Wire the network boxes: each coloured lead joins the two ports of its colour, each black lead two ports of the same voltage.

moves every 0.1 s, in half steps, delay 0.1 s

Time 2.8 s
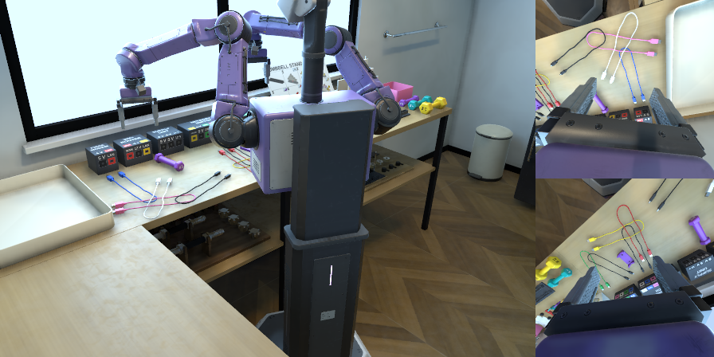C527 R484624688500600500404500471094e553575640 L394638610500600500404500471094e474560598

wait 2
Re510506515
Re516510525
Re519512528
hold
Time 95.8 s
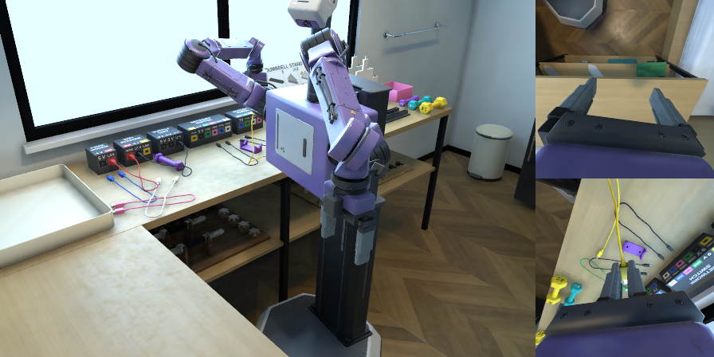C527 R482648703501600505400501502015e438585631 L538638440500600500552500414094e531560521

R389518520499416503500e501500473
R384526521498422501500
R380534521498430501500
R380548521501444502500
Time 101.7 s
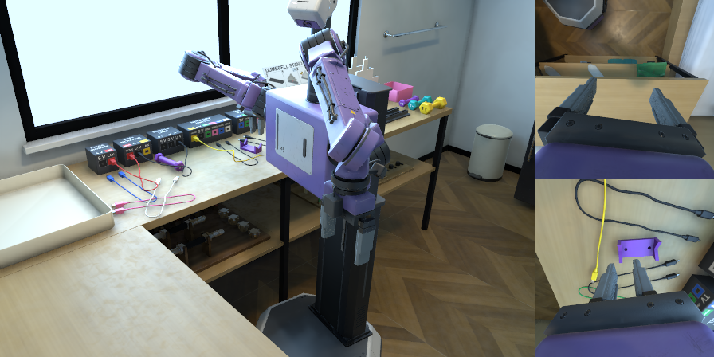C527 R489684713503600504418500557030e434598651 L538638440500600500552500414094e531560520

R626520492500572500500
R603536492499558498500
R564546496499536498500
R528540499501516497500
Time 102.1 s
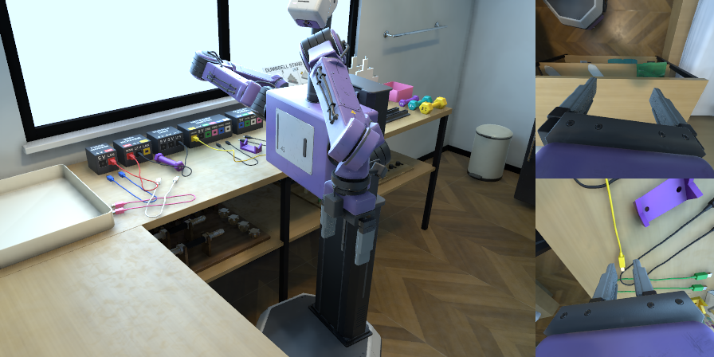C527 R510688712504600502447500585030e440602668 L538638440500600500552500414094e531560520

R507524500
hold
R499502498500500500500
R500500500
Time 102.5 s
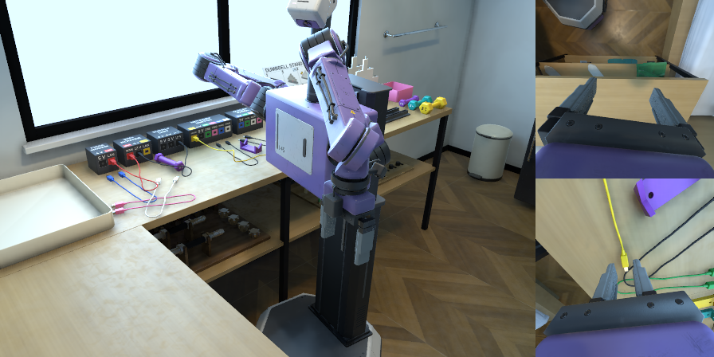C527 R512692712505600503451500587030e443604672 L538638440500600500552500414094e531560520

hold
R503504501499500503494
R506512501497502507500
R508526502496504508500
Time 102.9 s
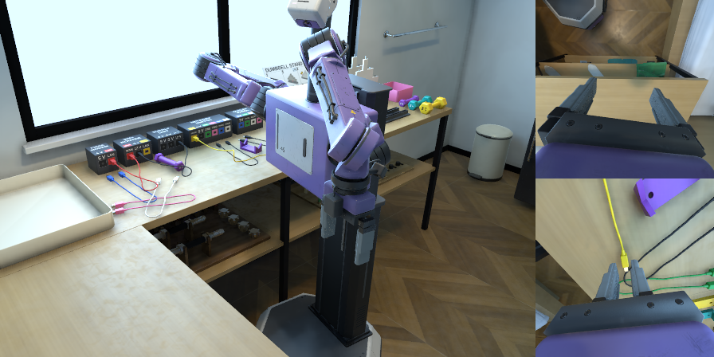C527 R512692712504600502451500587024e443604672 L538638440500600500552500414094e531560520

R508538504497504507500
R505544504498504504500
R503542501
R500530500
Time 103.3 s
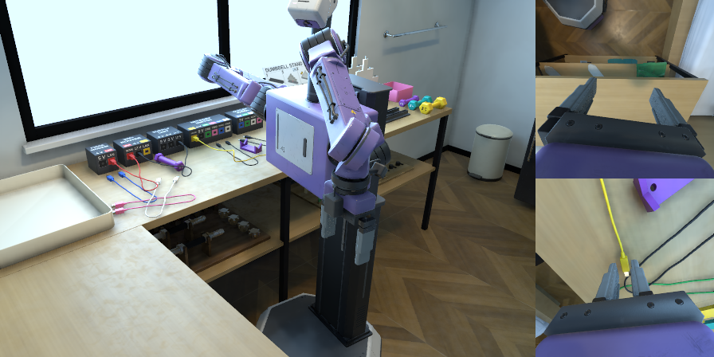C527 R513699713500600500453500588024e446606677 L538638440500600500552500414094e531560520

R499516498
hold
hold
hold
R500500500500500500476
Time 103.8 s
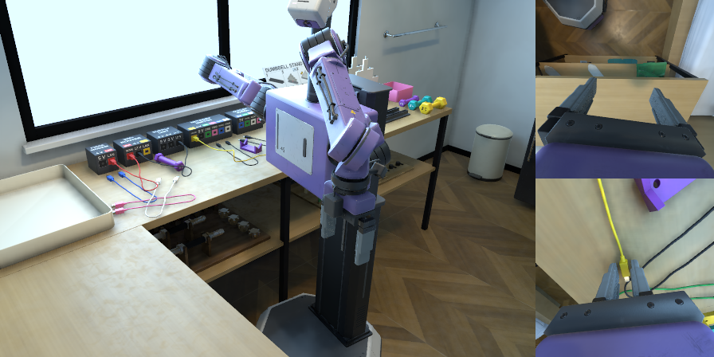C527 R513702713500600500454500589024e447608679 L538638440500600500552500414094e531560520

hold
hold
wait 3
R501492502
R503486501496498498500
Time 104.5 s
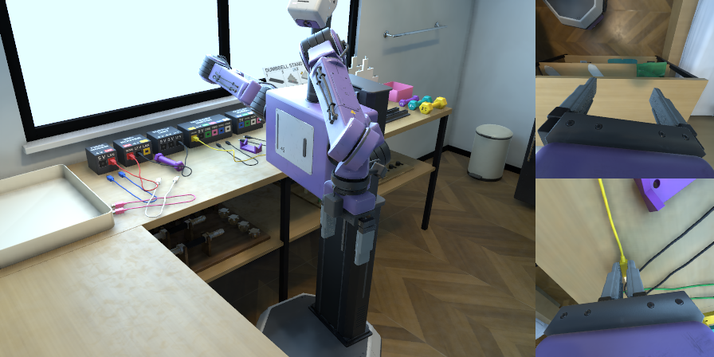C527 R513702713500600500453500589013e447608679 L538638440500600500552500414094e531560520

R510480493486494493500
R520480482474490486500
R526474471466488481500
R529468464462486479500
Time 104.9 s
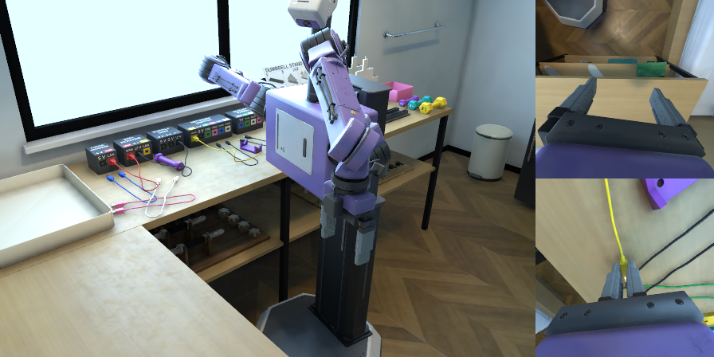C527 R515699712504600493451508587013e446608678 L538638440500600500552500414094e531560520

R529464464464484478500
R527466468463484476500
R521474477465484475500
R510484486465486475500
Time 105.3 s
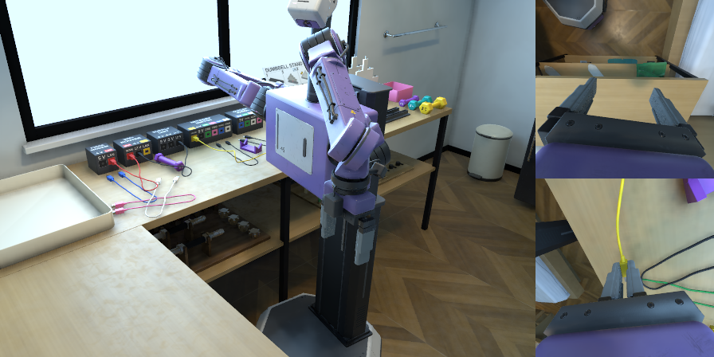C527 R520693706519594473446533578013e445609677 L538638440500600500552500414094e531560520

R500496500466486474500
R489506509466486474500
R482518519465484473500
R474526526467484471500
